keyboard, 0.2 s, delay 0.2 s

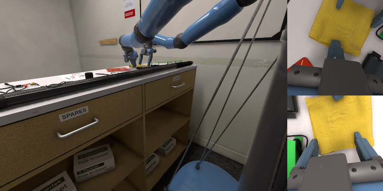R 3 119 1127, -25 95 -17, -77 -9 63, 84. L -74 122 1061, 22 79 57, 91 4 -41, 0. Camera 1041, -1 34 94, 100 2 0

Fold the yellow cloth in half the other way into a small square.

R> d2 f1 w2
